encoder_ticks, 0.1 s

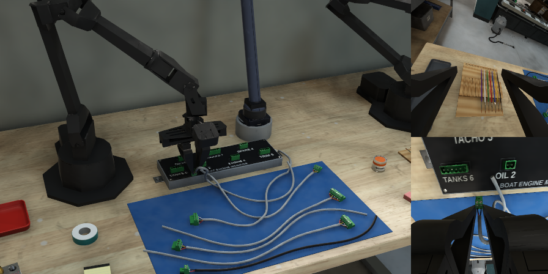R joints 67 -11 136 -10 51 74, 189 -241 55, 16 1 -99, 1 100 1, 9. L joints -45 -56 153 55 61 123, 282 487 193, 81 -20 -55, -3 -95 31, 66. Camera 1178 -603 785, -80 31 -52, 36 93 1
2809,1928,3598,1930,2626,2888,9,1530,1407,3793,2679,2738,3450,66

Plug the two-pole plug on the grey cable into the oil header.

2808,1928,3598,1930,2626,2888,0,1530,1407,3793,2679,2738,3450,66
